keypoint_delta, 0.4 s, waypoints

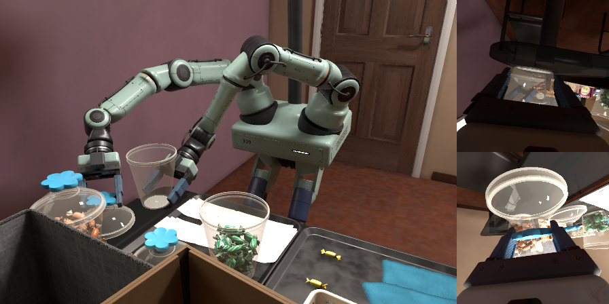R -304 443 745, 19 64 -74, 97 1 26, 69. L -198 500 890, -51 47 -72, 82 0 -57, 87. Camera 522, 0 39 92, 100 1 0

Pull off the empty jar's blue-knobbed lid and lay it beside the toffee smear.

R509520493509500502489500497 L500500500493500506509500495
